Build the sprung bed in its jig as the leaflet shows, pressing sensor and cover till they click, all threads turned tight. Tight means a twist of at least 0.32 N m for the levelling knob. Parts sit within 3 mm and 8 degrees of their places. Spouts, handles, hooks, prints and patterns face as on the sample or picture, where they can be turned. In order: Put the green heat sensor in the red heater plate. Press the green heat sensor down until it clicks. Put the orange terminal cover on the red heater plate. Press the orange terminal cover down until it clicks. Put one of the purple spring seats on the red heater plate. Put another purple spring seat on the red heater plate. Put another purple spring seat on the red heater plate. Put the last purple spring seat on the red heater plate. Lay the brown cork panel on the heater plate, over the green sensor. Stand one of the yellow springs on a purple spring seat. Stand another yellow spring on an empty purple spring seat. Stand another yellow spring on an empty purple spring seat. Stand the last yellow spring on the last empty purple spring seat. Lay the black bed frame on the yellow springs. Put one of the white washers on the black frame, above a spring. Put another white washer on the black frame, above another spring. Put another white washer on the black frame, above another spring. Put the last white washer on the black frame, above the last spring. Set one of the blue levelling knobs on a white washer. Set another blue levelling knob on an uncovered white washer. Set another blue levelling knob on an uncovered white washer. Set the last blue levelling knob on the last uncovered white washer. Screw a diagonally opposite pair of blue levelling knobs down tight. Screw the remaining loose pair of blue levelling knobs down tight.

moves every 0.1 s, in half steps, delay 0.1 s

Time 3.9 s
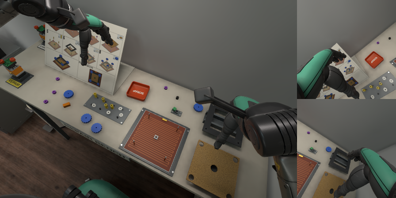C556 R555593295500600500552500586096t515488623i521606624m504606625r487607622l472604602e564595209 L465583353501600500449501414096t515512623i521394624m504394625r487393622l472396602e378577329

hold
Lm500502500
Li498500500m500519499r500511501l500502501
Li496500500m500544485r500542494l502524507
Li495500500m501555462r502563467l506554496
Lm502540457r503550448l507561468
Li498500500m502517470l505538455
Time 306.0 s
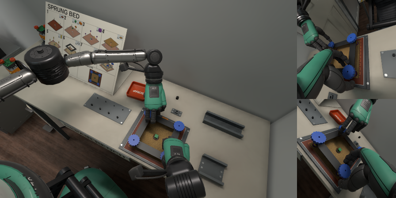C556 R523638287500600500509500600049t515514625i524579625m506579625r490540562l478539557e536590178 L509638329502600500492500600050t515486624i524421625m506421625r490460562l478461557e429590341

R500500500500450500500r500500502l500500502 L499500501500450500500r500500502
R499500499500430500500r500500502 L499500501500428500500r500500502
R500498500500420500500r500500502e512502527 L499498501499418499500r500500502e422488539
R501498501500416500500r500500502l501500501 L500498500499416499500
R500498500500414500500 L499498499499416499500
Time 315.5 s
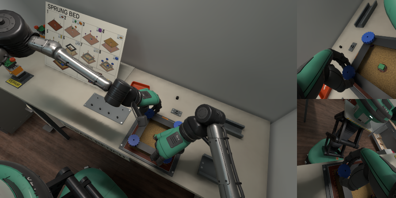C556 R523638287500600501408500462034t515522624i524571626m506570625r490540562l479540556e542595218 L509638329502600501416502446034t515480624i524431626m506431625r490460561l479461555e411571349

R500500500500554500500t504524494i498484496m500489497r500500497l500500498 L500500500500554500500t501475493i498516495m500512495l500500498
R500500500500556500500t507527492i497483495m499487496l500500498 L500500497500558500500t498472492i498518495m500513495r500499497l500500498
R501500501500558500500t509531491i497483495m499485495r500501498l500501498 L500500497500558500500t495471491i498519494l500499498
R500500500501558499500r500501498l500501498 L499500496500556500500r500499498e484512506
R500498500501546499500 L500498497500544500500t494471491r499499498l500499499
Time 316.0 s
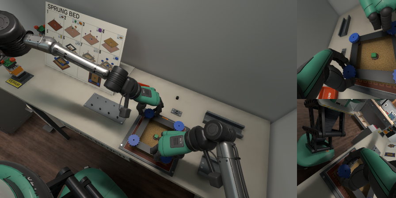C556 R523638287500600500400500510033t511522624i525570626m507571625r490540558l479540552e543595207 L509638330502600501400502492033t521479624i524431626m506432625r490459558l479460552e405572352

R501500501501530501500t510531490r500501499l500501499 L500498497500532500500
R501500501501522501500 L499500499500524500500
R501500501501520499500t512531490i496482495r500502499 L497500497500522500500t493471491r500498499l500499499
R501500501501520499500 L497498497500522500500
R501500501500522500500 L497500497500522500500t492471491e499508501
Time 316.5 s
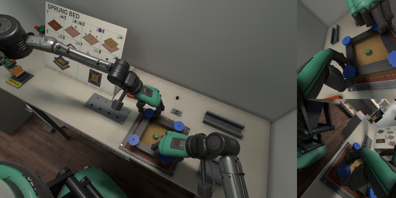C556 R522638287500600501406500533033t511522624i525570626m507571625r490542556l478542551e542594199 L510638330503600501401502517033t520479624i524431626m506432625r490457556l478458551e404575352

R499500499500494500500t512531490 L500500500500494500500
hold
R500500500
hold
Lt493471491i498518495
R500500500500508500500 L499500501500508500500
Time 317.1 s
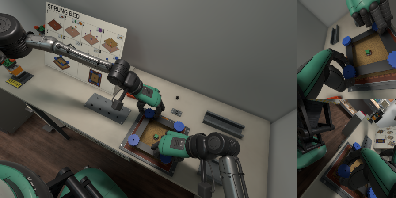C556 R522638287500600501405499532033t514522624i524570626m507570625r490543556l478542551e542594199 L510638329503600501401503515033t518479624i524431626m506432625r490457556l478458551e404575352

R500500500500522500500 L499498501500522500500
R500500500500534500500 L499500501501534501500
R500500500500538500500t512531489i497481494 L499500501501540501500
R500500500500534500500 L499498501500536500500t491471491
R500500500500520500500
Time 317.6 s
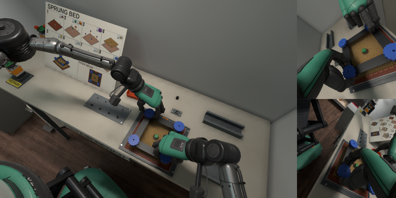C556 R522638287500600501413499550033t513522624i524570626m507570625r490543556l478542551e541593194 L510638330502600501406502534033t518479624i525431626m506432625r490457556l478458551e405579353

hold
hold
Rt508520495i498489497m499492497 Lt494483495i498511497m500508497
Rt501503500i500498500m500498500 Lt499497500i500502500m500501500
Rt500499500i500501500m500501500 Lt500501500i500499500m500499500
Rt501499500i500501500m500501500 L497500500500504500500t499501500i500499500m500499500
